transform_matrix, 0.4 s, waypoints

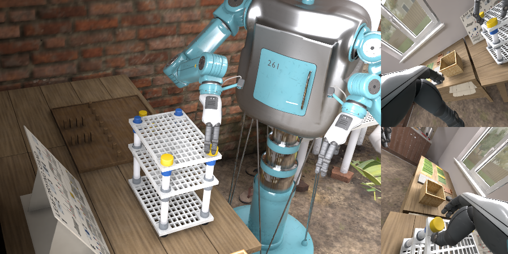R 518 -22 300, 3 7 -100, 87 49 6, 53, tips 15 12 124, 21 80 126, 3 80 125. L 387 272 310, 0 0 -100, -100 0 0, 96, tips 15 12 123, 21 -106 124, 4 -106 125. Base. Camera 1481 523 1037, -71 -46 -53, -58 81 7
right matrix: -0.497 0.867 0.030 0.518 0.866 0.494 0.072 -0.022 0.048 0.062 -0.997 0.300; gripper: 0.053; thumb: 0.015 0.012 0.124; index: 0.021 0.080 0.126; middle: 0.003 0.080 0.125
left matrix: 0.000 -1.000 0.000 0.387 -1.000 0.000 0.000 0.272 0.000 0.000 -1.000 0.310; gripper: 0.096; thumb: 0.015 0.012 0.123; index: 0.021 -0.106 0.124; middle: 0.004 -0.106 0.125
base: 0.000 0.000 0.000

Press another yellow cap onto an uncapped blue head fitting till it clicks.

right matrix: -0.346 0.938 0.032 0.505 0.937 0.343 0.066 -0.102 0.051 0.052 -0.997 0.333; gripper: 0.052; index: 0.021 0.079 0.126; middle: 0.004 0.081 0.125
